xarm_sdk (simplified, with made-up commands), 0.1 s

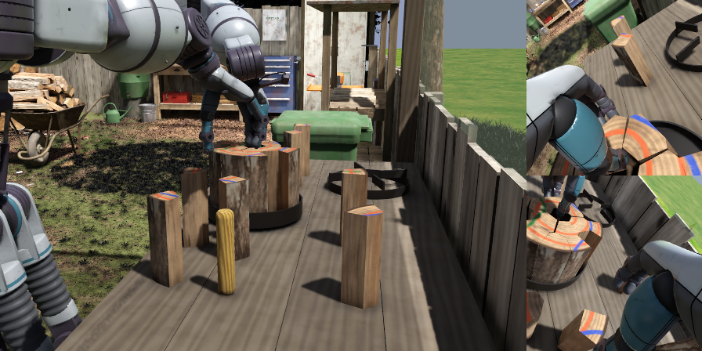R 520 -141 1114, 0 0 -100, 82 58 0, 89, tips 21 3 153, 30 112 155, 6 112 154. L 585 184 1047, 1 1 -100, -8 -100 -1, 43, tips 20 -26 153, 29 -92 154, 5 -87 155. Base. Camera 563 -1286 1344, 2 97 -26, 100 -2 -1
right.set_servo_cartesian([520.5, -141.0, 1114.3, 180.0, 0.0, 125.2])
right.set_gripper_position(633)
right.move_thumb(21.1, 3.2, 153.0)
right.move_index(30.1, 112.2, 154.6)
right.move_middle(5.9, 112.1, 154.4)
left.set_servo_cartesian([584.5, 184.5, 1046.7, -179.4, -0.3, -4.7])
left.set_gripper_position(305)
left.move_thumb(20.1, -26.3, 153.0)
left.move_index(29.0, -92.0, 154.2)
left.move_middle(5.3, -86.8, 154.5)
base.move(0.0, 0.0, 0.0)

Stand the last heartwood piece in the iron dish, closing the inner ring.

right.set_servo_cartesian([520.3, -141.1, 1114.6, 179.9, 0.0, 125.2])
right.set_gripper_position(634)
right.move_thumb(21.4, 2.9, 152.9)
right.move_index(30.0, 112.4, 154.6)
right.move_middle(5.9, 112.3, 154.4)
left.set_servo_cartesian([584.2, 184.3, 1047.1, -179.4, -0.3, -4.7])
left.set_gripper_position(470)
left.move_thumb(15.9, -12.3, 152.0)
left.move_index(29.0, -105.9, 154.2)
left.move_middle(5.3, -98.3, 154.0)
base.move(0.1, 0.0, 0.0)
